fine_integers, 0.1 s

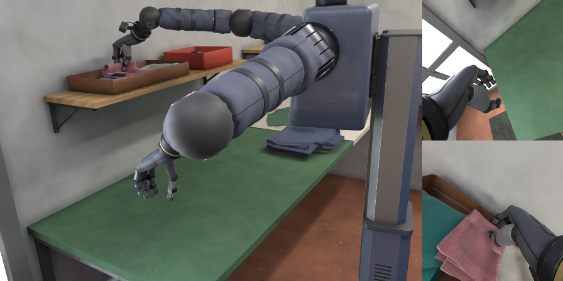R 796 -160 450, 22 -4 -98, 96 -16 22, 4, tips 14 43 122, 21 63 127, 2 62 127, -12 51 122, -27 53 109. L 399 262 213, 0 0 -100, -99 15 0, 37, tips 15 -21 124, 21 -73 125, 4 -73 125, -13 -73 122, -27 -75 109. Base. Camera -109 1018 647, 41 -85 -32, -91 -42 -5
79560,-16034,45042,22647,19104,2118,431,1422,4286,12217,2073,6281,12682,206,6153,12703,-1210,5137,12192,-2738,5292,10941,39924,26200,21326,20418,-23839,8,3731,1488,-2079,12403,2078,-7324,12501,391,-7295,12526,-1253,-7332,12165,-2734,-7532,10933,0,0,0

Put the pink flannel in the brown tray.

79413,-15991,44230,22801,19236,1883,0,2144,7929,9924,1964,3258,11289,512,4421,11849,-1202,5128,12192,-2734,5288,10942,39934,26215,21307,20415,-23836,7,3757,1499,-2058,12405,2075,-7327,12499,393,-7302,12524,-1248,-7315,12160,-2739,-7547,10933,1,0,3
